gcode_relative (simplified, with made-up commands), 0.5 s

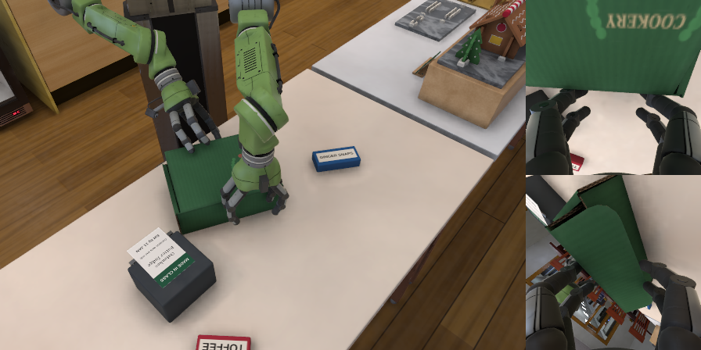R 436 1 923, 72 31 -62, -69 37 -62, 79, tips 18 -51 147, 18 44 147, -18 54 147, -18 -39 147. L 622 71 879, 1 -8 -100, -8 99 -8, 72, tips 19 44 147, 18 -44 147, -18 -44 147, -18 44 147. Base. Camera 1140 -45 1570, -65 17 -74, 26 96 -1

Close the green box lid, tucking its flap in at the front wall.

T1 G91 G1 X8.8 Y0.7 Z10.5 A0.0 B0.0 C0.0 S82.4
T1 M100 (thumb) -0.1 -4.9 -0.3
T1 M100 (index) 0.0 5.1 0.1
T1 M100 (middle) 0.0 6.0 -1.0
T1 M100 (ring) 0.0 -7.6 0.1
T2 G91 G1 X0.0 Y0.0 Z0.0 A0.0 B0.0 C0.0 S69.6
